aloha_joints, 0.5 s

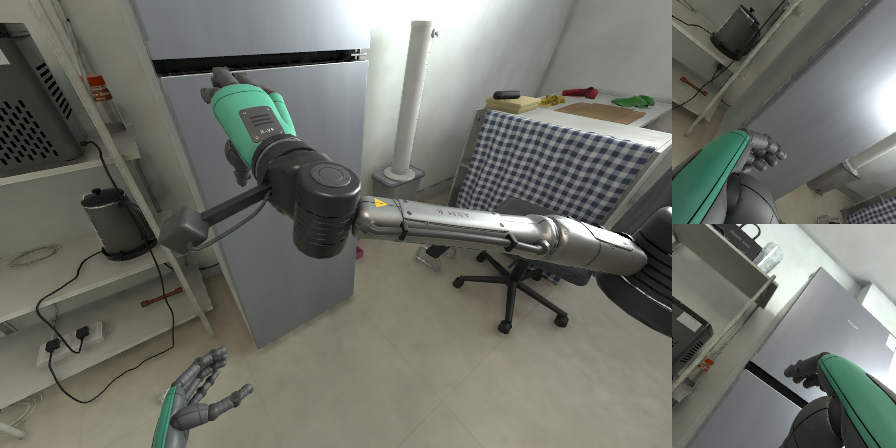R joints 96 24 -80 117 -8 -56 84, 548 147 493, 73 50 -47, 38 27 88, 96, tips 16 -12 123, 21 105 124, 4 106 126, -13 106 122, -28 104 102. L joints 38 74 -94 127 114 66 32, 403 186 128, 70 -70 -17, -69 -72 12, 80, tips 15 1 124, 21 -94 126, 4 -94 125, -13 -95 122, -28 -96 107. Torso joints 161. Base. Head 0 24. Camera 196 0 614, 79 0 -61, 0 -100 0
[0.655, 1.283, -1.635, 2.217, 1.981, 1.151, 0.561, 0.84, 0.015, 0.001, 0.124, 0.021, -0.094, 0.126, 0.004, -0.094, 0.125, -0.013, -0.095, 0.122, -0.028, -0.096, 0.107, 1.678, 0.423, -1.390, 2.036, -0.133, -0.982, 1.469, 1.00, 0.016, -0.012, 0.123, 0.021, 0.105, 0.124, 0.004, 0.106, 0.126, -0.013, 0.106, 0.122, -0.028, 0.104, 0.102, 0.161, 0.000, 0.000, 0.000, 0.001, 0.417]

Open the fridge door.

[0.654, 1.284, -1.635, 2.219, 1.980, 1.152, 0.559, 0.84, 0.015, 0.001, 0.124, 0.021, -0.094, 0.125, 0.004, -0.094, 0.125, -0.012, -0.095, 0.122, -0.028, -0.095, 0.107, 1.679, 0.425, -1.389, 2.039, -0.132, -0.983, 1.469, 1.00, 0.016, -0.013, 0.123, 0.021, 0.105, 0.125, 0.004, 0.106, 0.126, -0.013, 0.107, 0.122, -0.028, 0.105, 0.102, 0.161, 0.081, 0.033, -0.004, 0.000, 0.417]
